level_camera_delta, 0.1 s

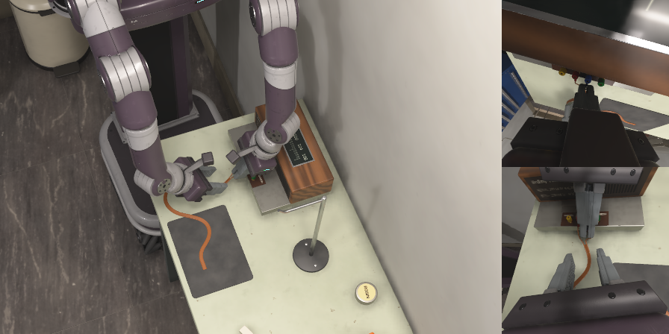R -36 1737 915, 57 73 37, 54 1 -84, 40. L 22 1738 937, -39 92 -2, 35 13 -93, 3. Camera 1782, 2 88 48, 100 -3 0

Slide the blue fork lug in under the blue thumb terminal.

R501500500 L498500500500500500497
